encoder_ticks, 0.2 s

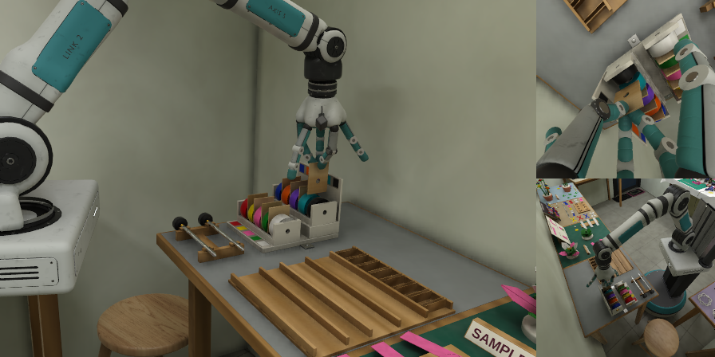R joints -22 29 85 5 61 -90, 624 250 169, 6 11 -99, -35 93 8, 2, tips 0 -7 146, 90 -29 144, 6 7 147, -6 7 148, -99 -32 141. Torso joints 593. Base. Camera 300 -808 448, 19 94 -28, 98 -18 4
1797,2373,3014,2106,2741,1020,2,0,-7,146,90,-29,144,6,7,147,-6,7,148,-99,-32,141,593,0,0,2048

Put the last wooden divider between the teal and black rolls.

1790,2347,3086,2089,2645,1022,0,0,0,142,91,-29,144,0,0,142,0,0,142,-100,-33,140,593,0,0,2048
